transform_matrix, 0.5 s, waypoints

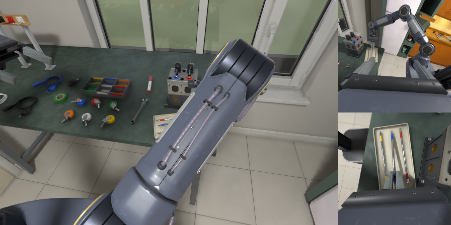R 524 -378 52, -3 41 -91, 100 7 0, 7. L 398 57 387, -19 -90 -39, -97 12 20, 110. Camera 7 -300 626, 69 3 -73, 0 -100 -4
right matrix: -0.059 0.998 -0.032 0.524 0.907 0.066 0.415 -0.378 0.416 -0.004 -0.909 0.052; gripper: 0.007
left matrix: 0.127 -0.973 -0.194 0.398 -0.418 0.125 -0.900 0.057 0.899 0.195 -0.391 0.387; gripper: 0.110

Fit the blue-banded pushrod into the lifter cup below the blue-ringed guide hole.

right matrix: -0.189 0.982 0.019 0.535 0.973 0.190 -0.130 -0.330 -0.131 -0.007 -0.991 0.167; gripper: 0.000
left matrix: 0.126 -0.973 -0.193 0.398 -0.418 0.125 -0.900 0.057 0.900 0.194 -0.391 0.387
